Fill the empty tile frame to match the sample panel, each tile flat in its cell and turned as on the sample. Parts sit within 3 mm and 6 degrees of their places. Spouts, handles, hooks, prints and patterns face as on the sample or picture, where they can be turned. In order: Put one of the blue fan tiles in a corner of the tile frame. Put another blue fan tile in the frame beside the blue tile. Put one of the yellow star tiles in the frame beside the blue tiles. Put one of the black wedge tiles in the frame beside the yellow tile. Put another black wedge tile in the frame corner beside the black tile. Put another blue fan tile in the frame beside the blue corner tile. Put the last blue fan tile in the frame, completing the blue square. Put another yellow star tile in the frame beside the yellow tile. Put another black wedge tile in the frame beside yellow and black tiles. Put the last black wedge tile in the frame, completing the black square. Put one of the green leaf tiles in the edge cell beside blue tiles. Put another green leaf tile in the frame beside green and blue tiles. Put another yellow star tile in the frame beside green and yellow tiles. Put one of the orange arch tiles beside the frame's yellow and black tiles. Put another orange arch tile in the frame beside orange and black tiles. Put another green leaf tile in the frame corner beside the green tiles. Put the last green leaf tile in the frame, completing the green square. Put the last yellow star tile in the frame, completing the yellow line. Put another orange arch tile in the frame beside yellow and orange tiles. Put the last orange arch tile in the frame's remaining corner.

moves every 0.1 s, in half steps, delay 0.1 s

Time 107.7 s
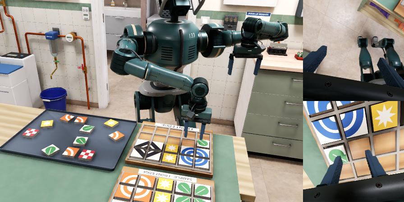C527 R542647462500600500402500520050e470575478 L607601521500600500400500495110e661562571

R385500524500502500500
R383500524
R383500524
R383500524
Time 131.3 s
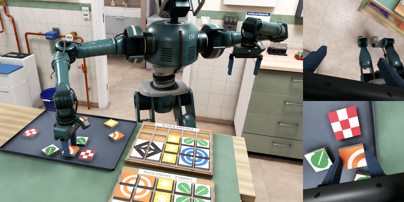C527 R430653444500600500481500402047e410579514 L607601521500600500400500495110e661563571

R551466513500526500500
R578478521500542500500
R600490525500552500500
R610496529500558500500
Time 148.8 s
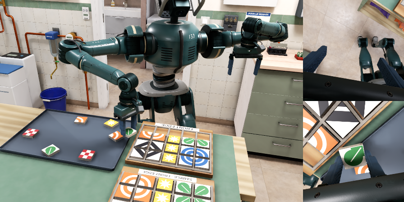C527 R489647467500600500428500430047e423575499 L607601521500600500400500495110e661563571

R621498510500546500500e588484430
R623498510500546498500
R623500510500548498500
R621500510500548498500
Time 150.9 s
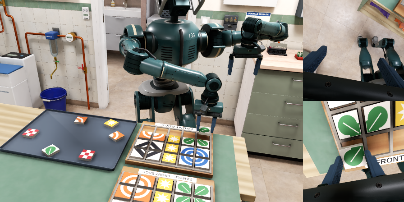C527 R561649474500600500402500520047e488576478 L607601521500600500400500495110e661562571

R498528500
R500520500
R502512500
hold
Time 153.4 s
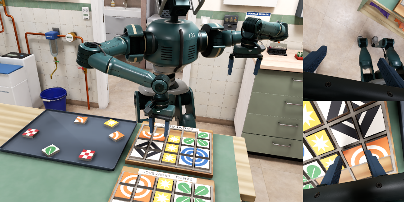C527 R507647464500600500406500535050e438573488 L607601521500600500400500495110e661562571

R378500478500512500500
R380502480500510500500
R380500480500510502500
R380500480500512502500
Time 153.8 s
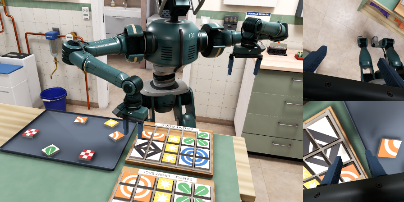C527 R484647460501600500409501542050e424574498 L607601521500600500400500495110e661562571

R380500480500512500500
R380500480500510500500
R378500480500510502500
R380500480500510502500
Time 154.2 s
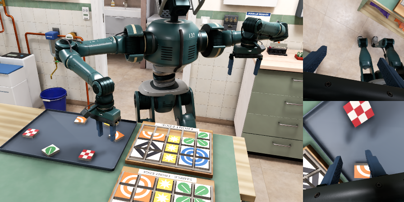C527 R456647454500600500413501550050e411577513 L607601521500600500400500495110e661562571

R382502480502510500500
R380500480500512500500
R382500480500512502500
R380500480500510502500
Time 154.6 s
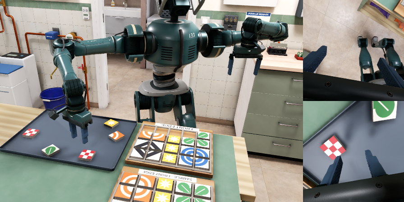C527 R431647450500600500418500557050e407578520 L607601521500600500400500495110e661562571

R391500481500510500500
R409500486500508500500e500494498 Le500500500
R435500488500506502500
R465498490
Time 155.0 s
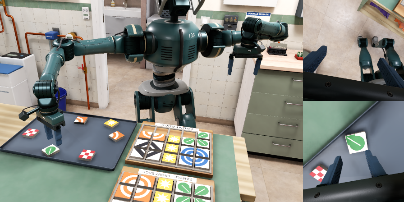C527 R411647446501600500421500561050e407578520 L607601521500600500400500495110e661562571

R484500497
hold
hold
hold
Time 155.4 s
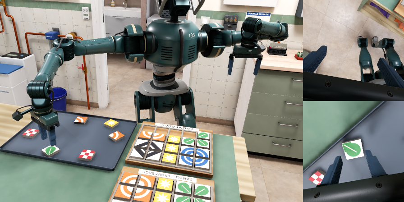C527 R409647446500600500421500562050e407578519 L607601521500600500400500495110e661562571

R500510500498500500508
R500520500
R500530500
R500534498
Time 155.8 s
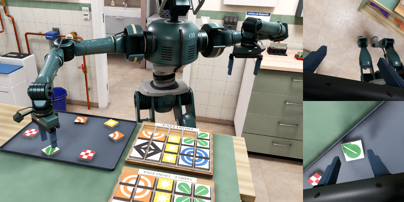C527 R409650446500600500421500562058e407578519 L607601521500600500400500495110e661562571

R500532500
R500528500
R500522500
R500514500
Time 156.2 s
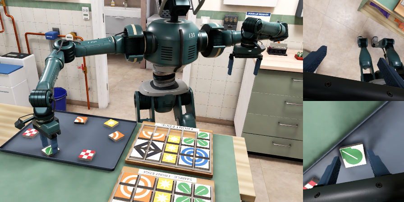C527 R409656446500600500421500562058e408579518 L607601521500600500400500495110e661562571

R500506500
hold
hold
R500500500500500500480
hold
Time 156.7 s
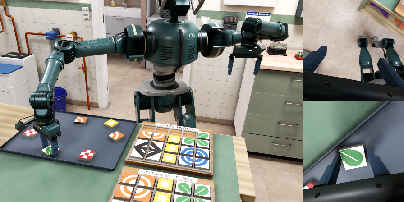C527 R409657446500600500421500562055e408579517 L607601521500600500400500495110e661562571

hold
hold
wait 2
R500498500
R500494500
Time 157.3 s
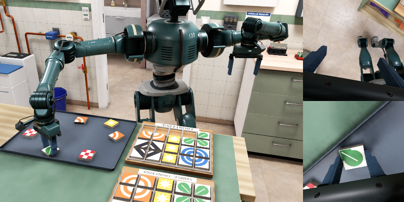C527 R409657446500600500421500562047e408579517 L607601521500600500400500495110e661562571

R500484500
R502470500
R512462503500498500500
R526460506
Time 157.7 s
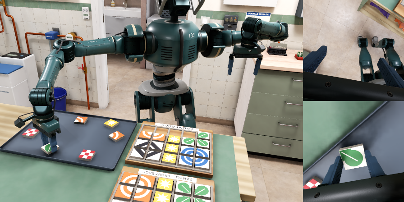C527 R410652446500600499421500561047e407579519 L607601521500600500400500495110e661562571

R551468511502494500500
R579480517502492500500
R602488519500490500500
R614496522500490500500
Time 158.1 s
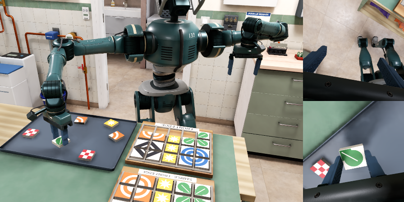C527 R425647449499600500418500557047e406578521 L607601521500600500400500495110e661562571

R618500524500488498500
R618500524500488498500e512490477 Le500502500
R618500524500488498500
R618498524500488500500
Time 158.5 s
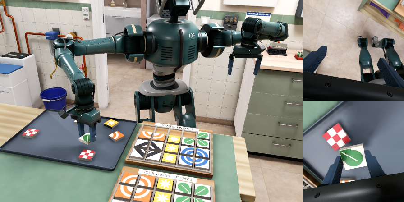C527 R450647455500600499413500550047e409577516 L607601521500600500400500495110e661562571

R618500524500490500500
R620500524500490500500
R620500524500488498500
R618500524500488498500e552486440
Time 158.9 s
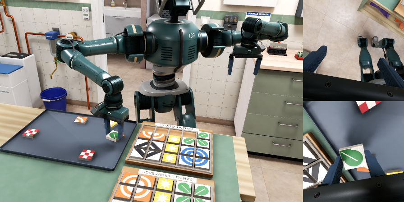C527 R475647460500600499409500542047e417576505 L607601521500600500400500495110e661562571

R616500524500488498500
R618498524500488500500
R620500526502488500500
R620500524500490500500
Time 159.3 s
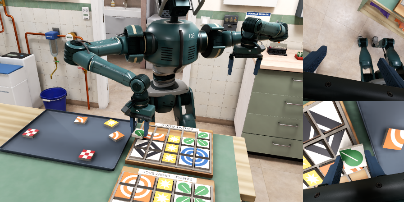C527 R500647466500600500406500534047e432573492 L607601521500600500400500495110e661563571

R620500524500490498500e595492446
R620498524500488498500
R618500526500488498500
R616502526500488500500
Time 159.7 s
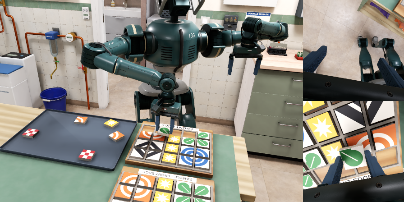C527 R525647472500600500404500527047e453573481 L607601521500600500400500495110e661562571

R608502523500490500500
R592502520500492498500
R565502516500494498500
R537500508
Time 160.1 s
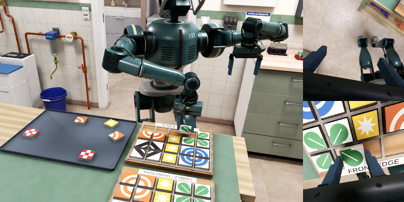C527 R544647476500600500402500521047e471574478 L607601521500600500400500495110e661562571

R516500503
hold
hold
hold
R498510500
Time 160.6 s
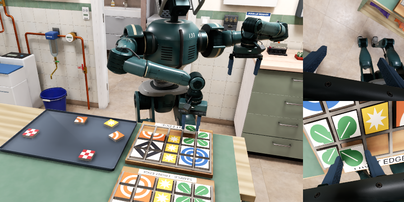C527 R546647477500600500402500520047e473575477 L607601521500600500400500495110e661562571

R498520500
R500526500
R500526500
R500520500
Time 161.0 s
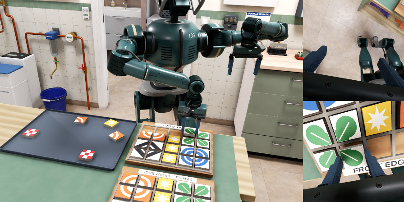C527 R546652477500600500402500520047e474577477 L607601521500600500400500495110e661562571

R500512500
hold
hold
R500502500500500500510
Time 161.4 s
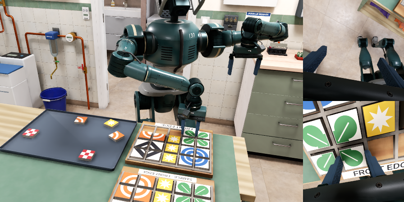C527 R546654477500600500402500520047e474578477 L607601521500600500400500495110e661562571

R500502500498500500503
hold
R500496500
R500492500
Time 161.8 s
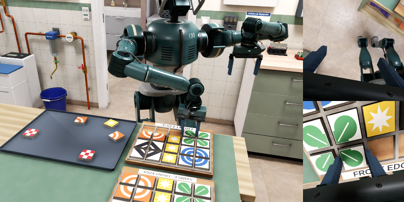C527 R546654477500600499402500520050e474578477 L607601521500600500400500495110e661562571

R498484500
R496476500
R482472503502502500500e480480501
R464474508502506500500e464474504
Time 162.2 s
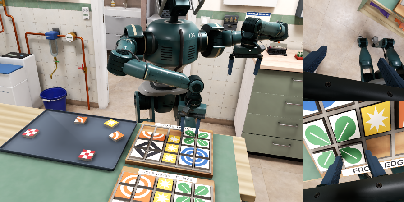C527 R545649477500600500402500521050e472575477 L607601521500600500400500495110e661562571

R435482516500508500500e432482509
R409490522500510500500e411490516
R393494525500512500500
R388500528500514500500
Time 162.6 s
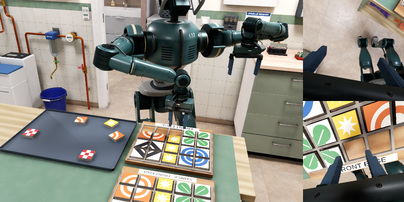C527 R527647481500600500404500528050e454572481 L607601521500600500400500495110e661562571

R386500528500514500500
R382502528500514502500
R382502528500514502500
R386500528502512502500
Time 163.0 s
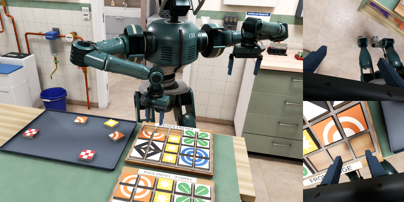C527 R502647487500600499407501538050e429573493 L607601521500600500400500495110e661562571

R384500528502514502500e394510599
R384502528500514502500e403514613
R384502530500514500500
R386502530502512500500
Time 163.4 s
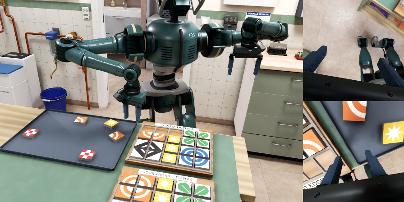C527 R478647493501600499412501547050e408577517 L607601521500600500400500495110e661562571

R399500525502512502500
R419500519500510502500
R449500511500506502500
R472500508
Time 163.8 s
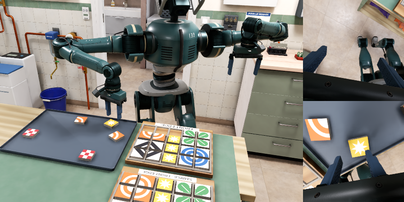C527 R461647497501600500415501553050e400582540 L607601521500600500400500495110e661562571

R490500503
hold
R500500498
hold
hold
